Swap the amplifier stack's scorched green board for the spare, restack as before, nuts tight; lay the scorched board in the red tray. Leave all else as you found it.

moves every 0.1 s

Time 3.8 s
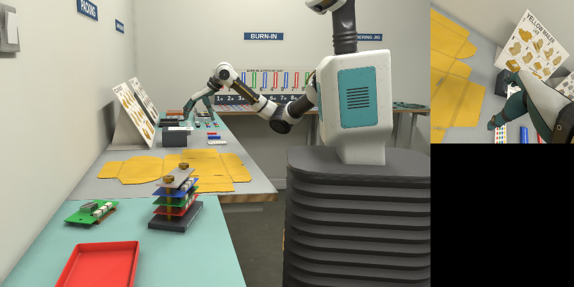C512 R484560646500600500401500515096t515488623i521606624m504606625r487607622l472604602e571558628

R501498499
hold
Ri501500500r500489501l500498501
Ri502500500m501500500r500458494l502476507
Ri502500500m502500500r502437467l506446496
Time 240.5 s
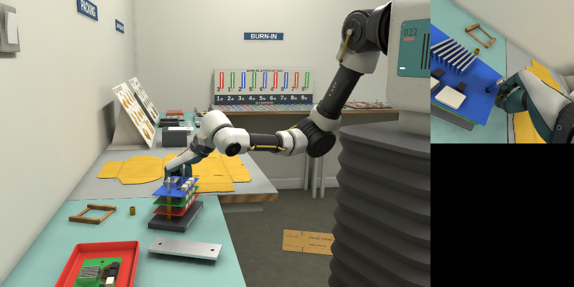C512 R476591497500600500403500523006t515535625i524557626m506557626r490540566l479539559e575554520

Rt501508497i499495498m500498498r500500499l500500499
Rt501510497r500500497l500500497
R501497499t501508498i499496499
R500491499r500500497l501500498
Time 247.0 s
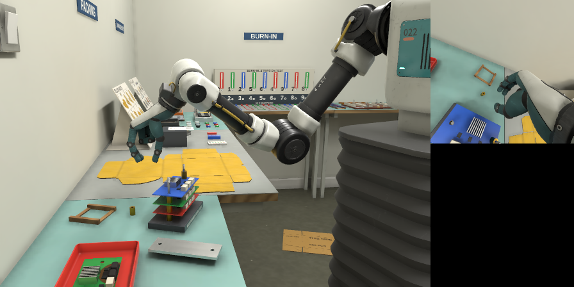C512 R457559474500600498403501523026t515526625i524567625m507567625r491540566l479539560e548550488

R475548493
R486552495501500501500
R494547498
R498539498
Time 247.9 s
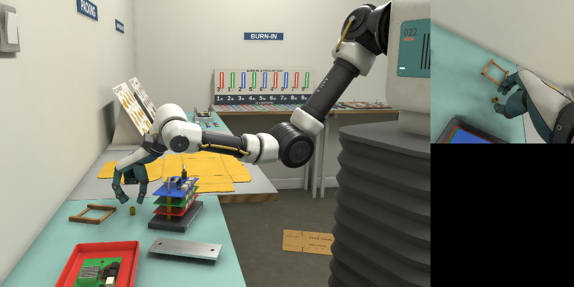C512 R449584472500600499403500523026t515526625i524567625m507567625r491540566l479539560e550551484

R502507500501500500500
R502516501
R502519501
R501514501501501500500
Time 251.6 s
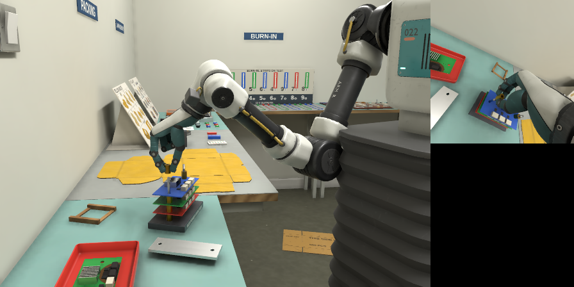C512 R475558454500600501403500524005t514537625i524558625m506557625r490542558l478542552e562555464

hold
R502500498
R503502499500499501500
R503505499501499501500
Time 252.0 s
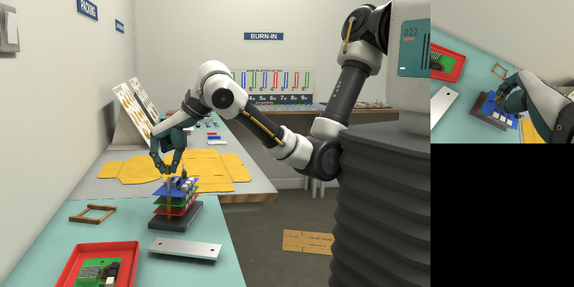C512 R475558454500600501403500523005t514537625i524558625m506557625r490542558l478542552e563555463

R502505499
R501505499
R501504499
R501503500
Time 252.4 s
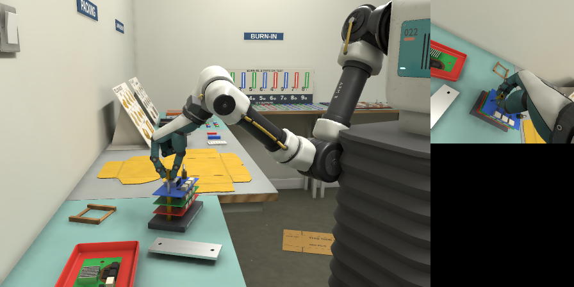C512 R476561454500600502403499523005t514537625i524558625m506557625r490542558l478542552e564556464

hold
hold
R502498499
hold
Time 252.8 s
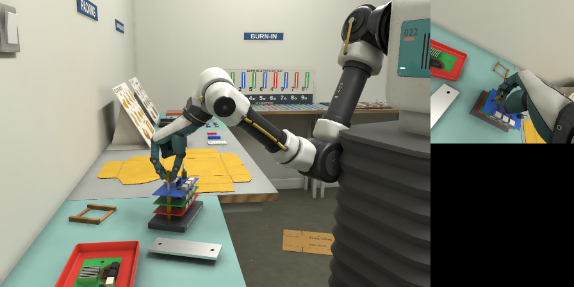C512 R476561454500600502403499523005t514537625i524558625m506557625r490542558l478542552e565556464

R502500499
R501510500
R501519500
R501521500
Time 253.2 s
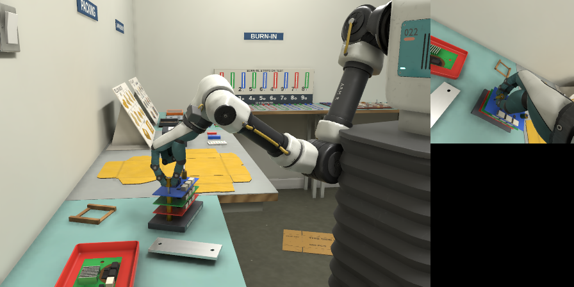C512 R476566454500600502403499523005t514537625i524558625m506557625r490542558l478542552e566557465

R501515499
R502508499
hold
hold
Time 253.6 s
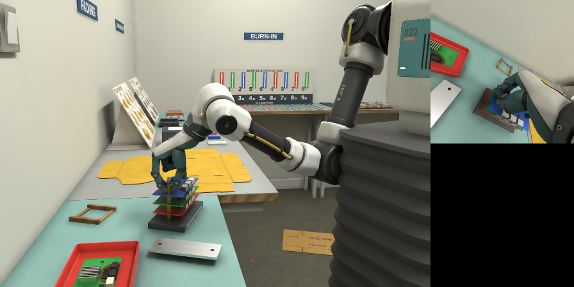C512 R476570454499600502403499523005t514537625i524558625m506557625r490542558l478542552e569558466

hold
Rt501506498i499496499m500497499
Rt500502500i500499500m500499500
Rt500499500i500501500m500501500
Rt500497500i500503500m500503500
Rt500495500i500505500m500505500
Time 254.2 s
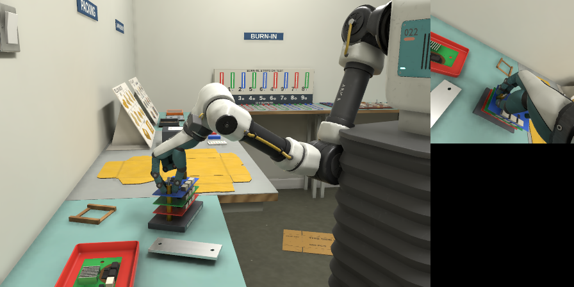C512 R476570454500600502403499523008t514536625i524559625m506558625r490542558l478542552e569558466

Rt500483499i501517499m500517499r500500503l500499501
Rt501474500i500526500m500526500r500500504l501497503
Rt501476500i499522500m500523500r500499503l500499503
Rr500500502l500499502
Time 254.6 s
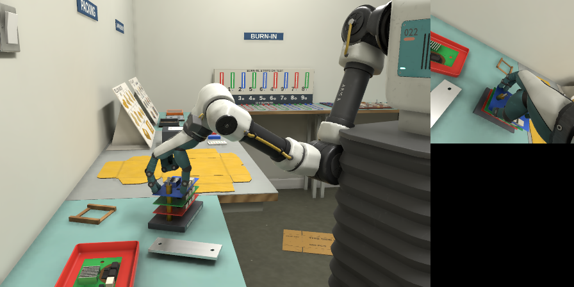C512 R476570454500600502403499523057t515512625i524584626m506583625r490541561l479539555e569558466

Rr500500502l500500502
hold
Rr499500502l500500502
Rr499500502
R501497499r500500502l500500502
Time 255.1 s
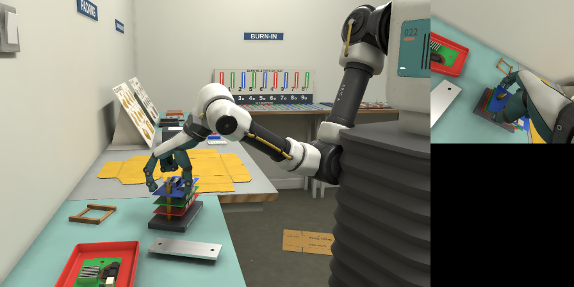C512 R476570454500600502403499523067t515506625i524587625m506588625r490541564l478539558e569558466

R501496499
R501492500r500499501
R501487500r500499501l501500501
R501481500
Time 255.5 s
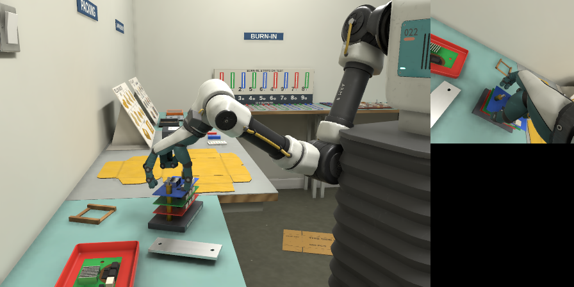C512 R476567454499600502403499523067t515506625i524587625m506588625r490540566l479539559e568557465

R501479498500499500500
R503481493500494500500
R505486486500489500500
R507492481500484500500
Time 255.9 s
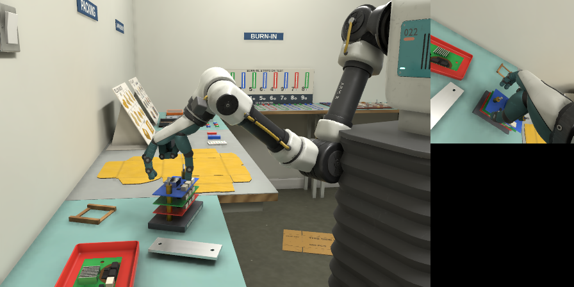C512 R477561451499600502401499513067t515506625i524587625m506588625r490540566l479539559e566556463

R508496480500482501500
R508498480499480500500
R508499480499480500500
R508499480499480500500
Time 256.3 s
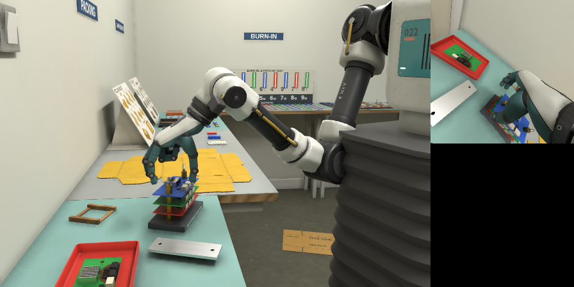C512 R479561443499600501401499487067t515506625i524587625m506588625r490540566l479539559e568556461

R508500479500480500500
R508499480500480500500
R508499480499480500500
R508500480499480500500
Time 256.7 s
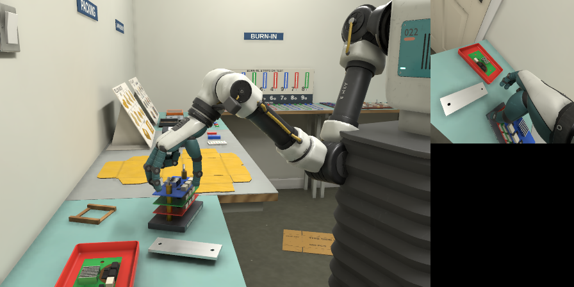C512 R482561435499600500408499461067t515506625i524587625m506588625r490540566l479539559e569556459

R507502480499480500500
R507505481500480500500
R507507482500480500500
R507509483499480500500
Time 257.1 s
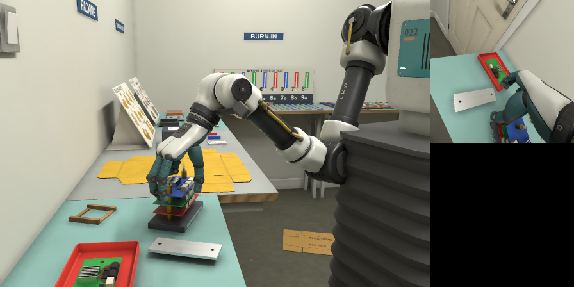C512 R484564428499600500421499438067t515506625i524587625m506588625r490540566l479539559e569556458

R506511484499480500500
R506514487499480500500
R505515489500480500500
R505517491499480500500
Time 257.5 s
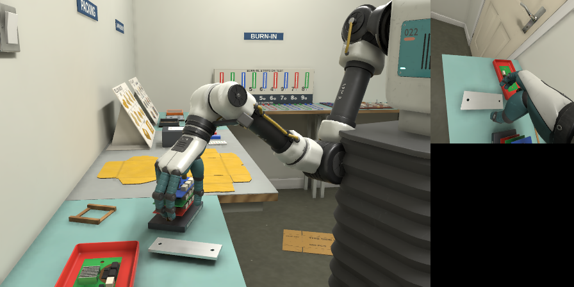C512 R486570423499600499441499419067t515506625i524587625m506588625r490540566l479539559e568556461

R503517492499480500500
R503519494499480500500
R502518495500480500500
R502519497500481501500
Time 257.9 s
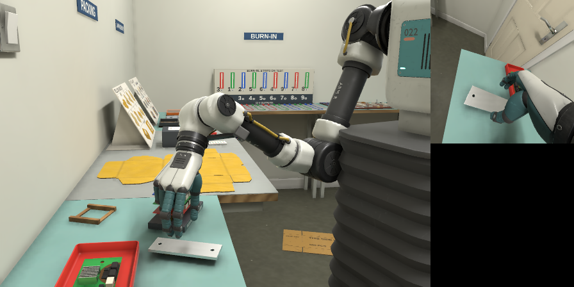C512 R487577421500600499465499406067t515506625i524587625m506588625r490540566l479539559e564556465

R501517498499482501500
R502511499499488500500
R501503500
R501499500500499500500
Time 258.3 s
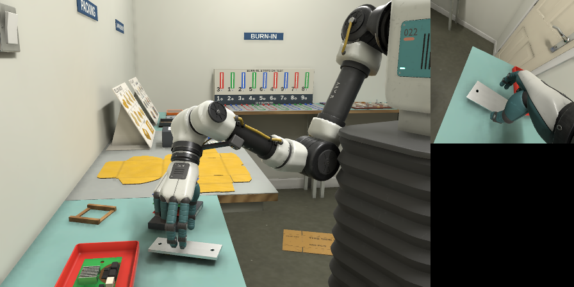C512 R487582421500600498478498402067t515506625i524587625m506588625r490540566l479539559e562556468

hold
hold
R501508500
R502517500501501501500
R502520501
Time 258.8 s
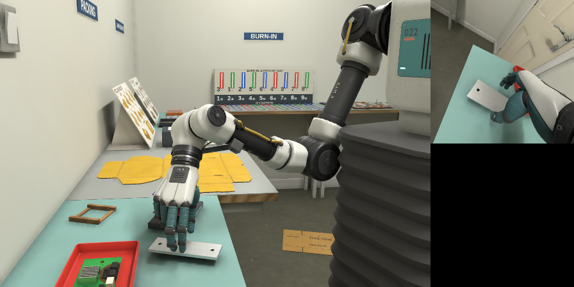C512 R487585421500600498478498402067t515506625i524587625m506588625r490540566l479539559e563556469

R502514500
R501507500500500500500
hold
hold
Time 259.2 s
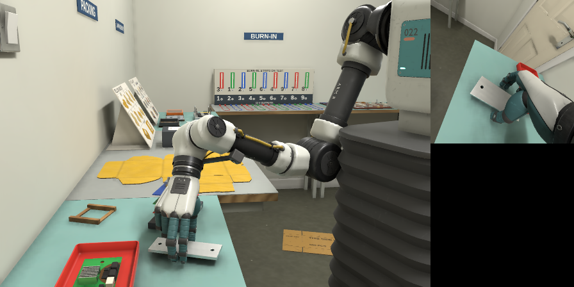C512 R487589421500600498478498403067t515506625i524587625m506588625r490540566l479539559e564557469

hold
Rt500510500i500488500m500488500
hold
Rt500510500i500488500m500488500
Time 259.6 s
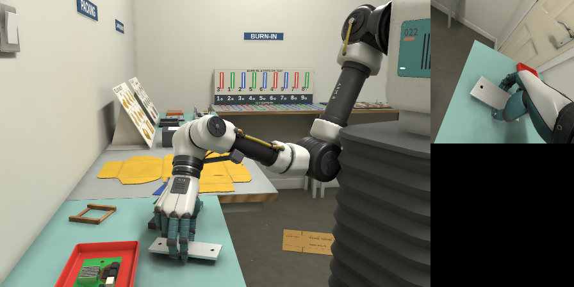C512 R487589421500600498478498403050t515513625i524577625m506578625r490540566l479539559e564557469

Rt500499500i500499500m500495500
Rt500508499i500496499m500497499r500500499l500500499
Rt501521496i499492498m500493497r500500497l500500497
Rt502530493i499487497m500489496
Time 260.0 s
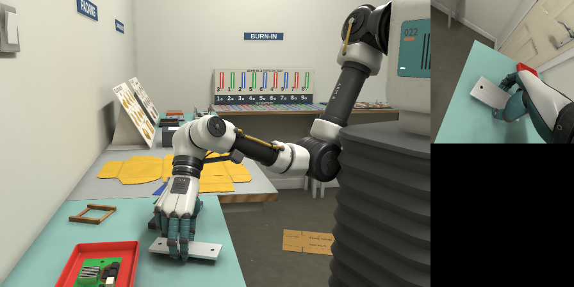C512 R487589421500600498478498403047t515514624i524576625m506577625r490540564l479539557e564557469

Rt502528494m500488496r500500497l501500497
R501494500t502529493i499483497m499484496r500500497
R501488500r500500497l501501498
R501480500500503500500r500500497l500500498
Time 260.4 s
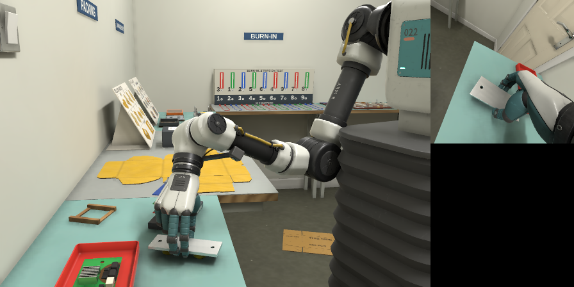C512 R487587421500600498478498403046t515514624i524575625m506576625r490540561l479540555e564557469

R501474500500508500500
R501470501500513500500i498485497r500501497l500500498
R501470503500517500500
R500470505500519500500
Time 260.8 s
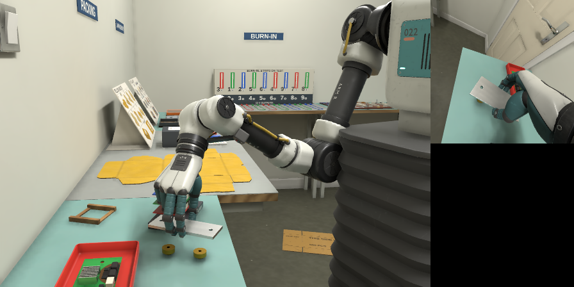C512 R487576422499600498460498408046t515514624i524575625m506575625r490541558l479540552e565557467

R500471507500520500500r499501499l500501499
R499472510500520500500
R499474512500521500500
R498477515501520500500r500501499l500501499
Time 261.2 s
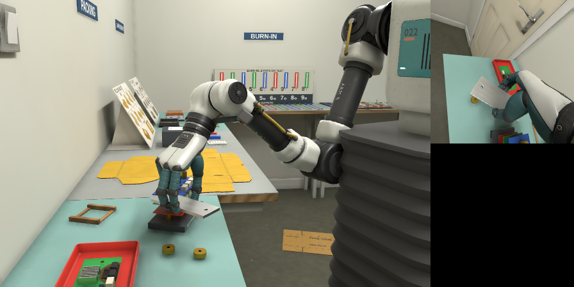C512 R486567426499600498437498423046t515514624i524575625m506575625r490541557l478541552e567557464

R497479518501520500500
R497481522501520501500
R497484524500520501500
R497489525500520500500
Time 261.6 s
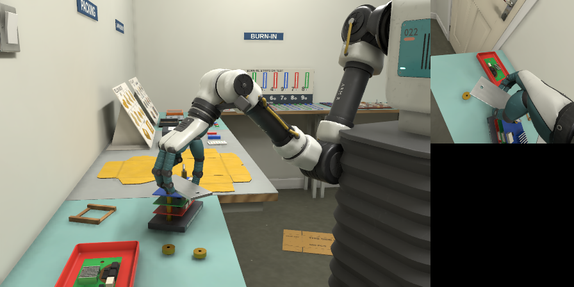C512 R484560435498600499419498442046t515514624i524575625m506575625r490542556l478542551e567557464

R496492526500520500500
R496494527501520500500
R496495527501520500500
R496497527500520500500
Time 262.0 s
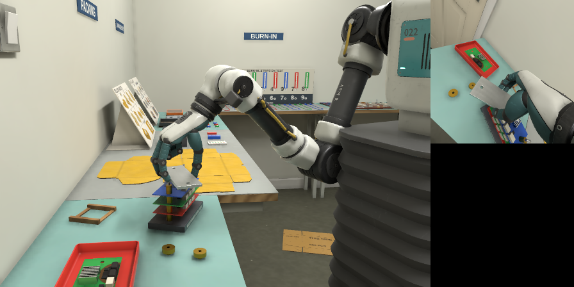C512 R482559445498600499406498466046t515514624i524575625m506575625r490542556l478542551e567558469

R496498526500520500500
R496498527500520500500
R496498527501520500500
R496498527501520500500
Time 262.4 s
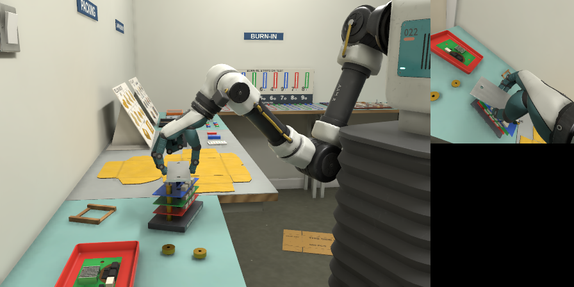C512 R480559456498600500400498492046t515514624i524575625m506575625r490542556l478542551e566559474

R496498526501520500500
R496499526500520501500
R496501525500519501500
R498501519500515500500
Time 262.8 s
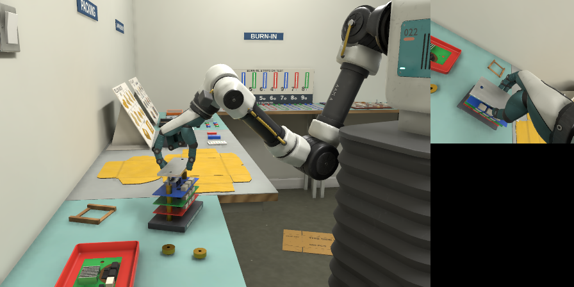C512 R478559466498600500402498518046t515514624i524575625m506575625r490542556l478542551e565559480

R500500510501508500500
R501499502
hold
R501498499500500500500
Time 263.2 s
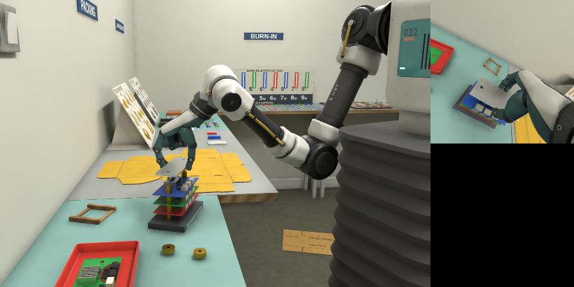C512 R478560468498600501403498523046t515514624i524575625m506575625r490542556l478542551e565559481

hold
hold
R501500499
R502502499500500501500
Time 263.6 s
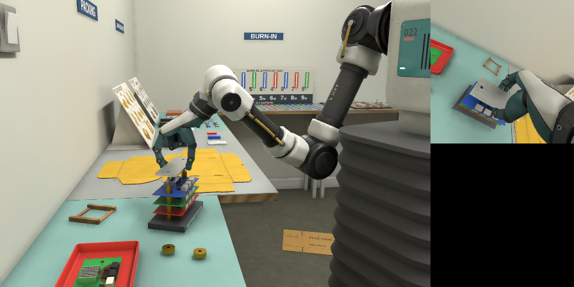C512 R478560468498600501403498523046t515514624i524575625m506575625r490542556l478542551e565559481

R502504499
R502504499
R501504499
R501503500
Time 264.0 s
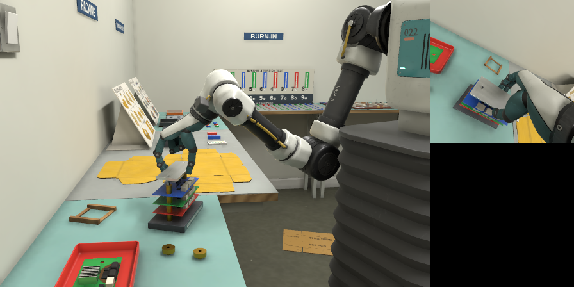C512 R478563468497600501403497523046t515514624i524575625m506575625r490542556l478542551e566559481

R501501500
hold
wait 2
R501499499
R501500498
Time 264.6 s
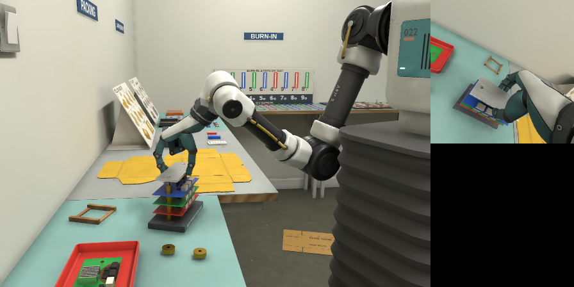C512 R478563468497600501403497523046t515514624i524575625m506575625r490542556l478542551e567559482

R501502498
R502504499
R502506500
R501505500
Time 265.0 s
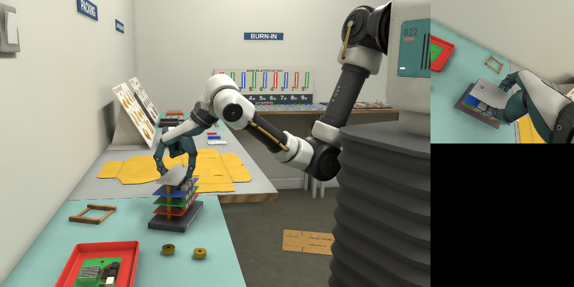C512 R478565468497600501403497523046t515514624i524575625m506575625r490542556l478542551e568560482

R501502499
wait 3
R501499499t501523496i499488498m500489497r500501500
Rt500508499i500496499m500496499
Rt500499500i500501500m500501500r500499500
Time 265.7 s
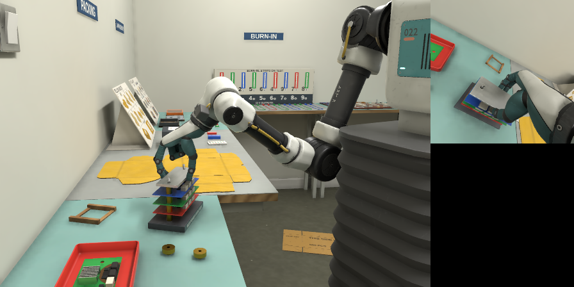C512 R478566467497600501403497523047t515514624i524576625m506576625r490543556l478542551e569560482

R501498500t500497500i500503500m500503500r500499500
Rt500496500i500505500m500505500
Rt500491500i500512500m500512500r500499504l500498504
Rt500494500i500509500m500509500l500499503
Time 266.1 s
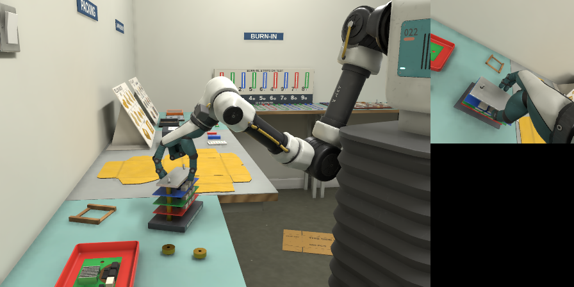C512 R478566468497600501403497523059t515508624i524583625m506583625r490541557l478541552e569560482

Rt500497500r500499507l501498506
hold
Rt500501500r500500504l500500503
R501496499r500500502l500500502
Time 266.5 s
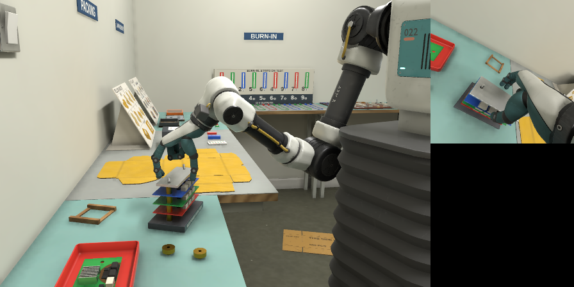C512 R478566468497600501403497523067t515505624i524588625m506588625r490540564l479539558e569560482

R501488499r500500502
R501480499
R501482499l501500501
hold
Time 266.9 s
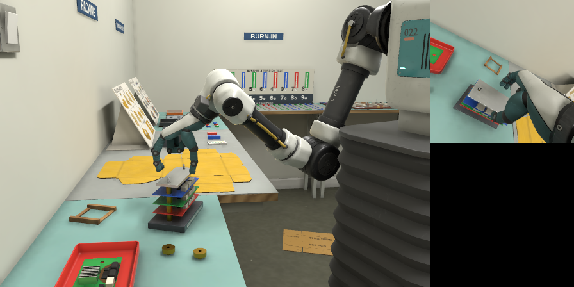C512 R478561467497600501403497523067t515506624i524588625m506588625r490540566l479539559e566559481

hold
hold
R501493498500496500500t500506500i500493500m500494500
R502488495500492500500t500512500i500487500m500488500
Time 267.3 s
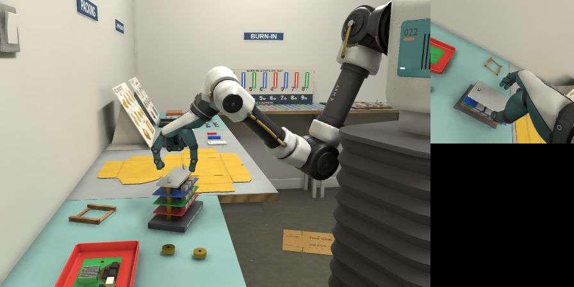C512 R478560467497600501402497520060t515509625i524583625m506584625r490540566l479539559e566559481

R503487492500486500500t500511500i500488500m500488500
R505491488500482500500t500509500i500495500m500495500
R506495487500480500500t500503500i500497500m500496500
R506497486500480500500t500502500
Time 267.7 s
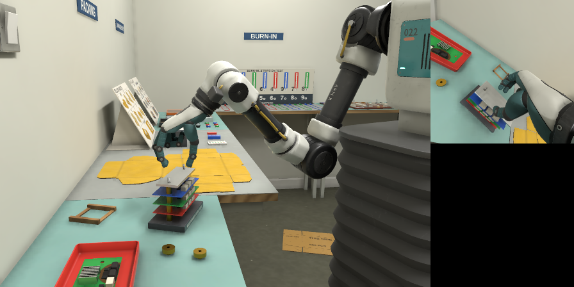C512 R479557463497600500400497497040t515519625i524574625m506575625r490540566l479539559e564559483

R506499486500480500500t500505499i500496500m500496499r500500499
R505498486500479500500t500501500i500499500m500499500r499500500
R506498486500479499500r499500500
R505498486500480499500i500501500r500500501
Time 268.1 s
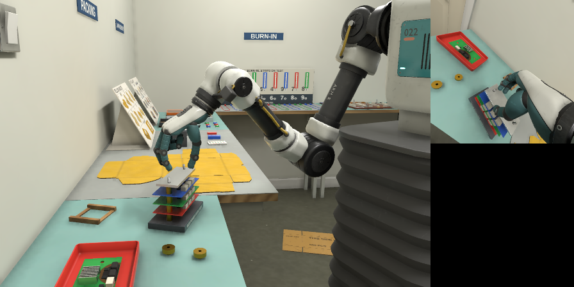C512 R481557458498600500405498469037t515521624i524573625m506573625r489540566l479539560e564558486

R506498486500480500500i500501500r501500500
R505498486500480500500
R506498486500480500500
R505499486500480499500
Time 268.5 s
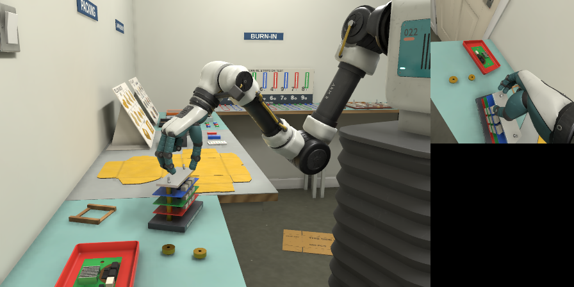C512 R483557453498600500417498445038t515520625i524573625m506573625r491540566l479539560e562557489

R506499486500480500500
R505499486500480500500
R506498486500480500500
R506498486500479499500
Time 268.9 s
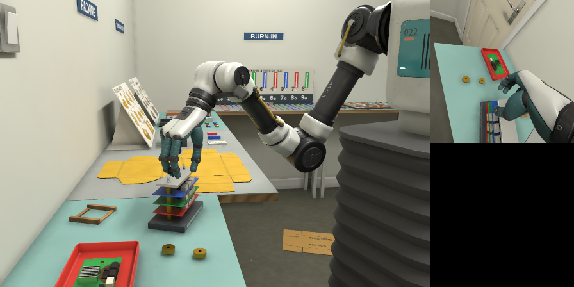C512 R485557448499600500434499424038t515520625i524573625m506573625r491540566l479539560e559556490

R506498485500479499500
R505499486500480499500
R505499486500480500500
R506499486500480500500
